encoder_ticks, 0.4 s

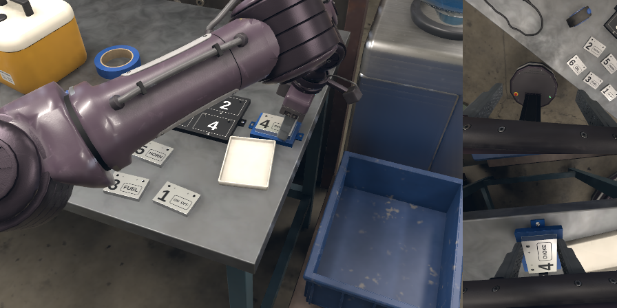R joints -53 109 15 65 -49 39 32, 437 -609 878, 14 21 -97, -84 55 0, 50. L joints 158 -4 -135 96 -29 63 -163, 443 -31 1161, 0 0 -100, 0 -100 0, 110. Torso joints 728. Camera -236 -388 1536, 68 -10 -73, -19 -98 -4
1448,3292,2219,2786,1492,2493,2412,50,3849,2006,507,3136,1721,2766,196,110,728

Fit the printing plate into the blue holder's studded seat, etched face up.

1455,3290,2217,2789,1487,2491,2410,63,3849,2006,507,3137,1721,2766,196,110,728
